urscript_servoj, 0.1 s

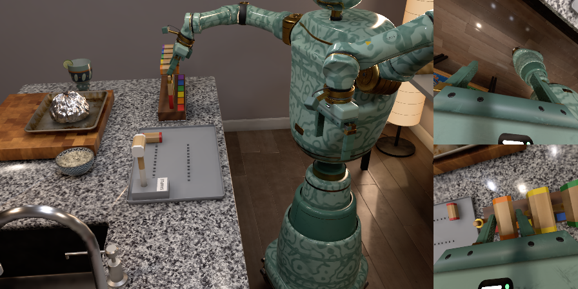R joints 92 79 -83 111 94 -89 76, 496 -444 190, 47 -14 -87, -27 -96 0, 42. L joints 18 135 -13 127 153 -81 41, 297 402 273, 0 0 -100, 0 -100 0, 110. Torso joints 385. Base. Camera 870 1189 837, -28 -81 -52, -94 34 -2
servoj([1.6070, 1.3819, -1.4517, 1.9405, 1.6489, -1.5475, 1.3304]) # right
rq_move(159) # right
servoj([0.3162, 2.3599, -0.2346, 2.2139, 2.6648, -1.4218, 0.7232]) # left
rq_move(0) # left
set_torso([0.385])
set_base([0.000, 0.000, 0.0000])

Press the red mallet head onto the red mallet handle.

servoj([1.6451, 1.3943, -1.4256, 1.9693, 1.7110, -1.6220, 1.3571]) # right
rq_move(142) # right
servoj([0.3187, 2.3595, -0.2369, 2.2151, 2.6641, -1.4217, 0.7228]) # left
set_base([0.000, 0.000, 0.0001])
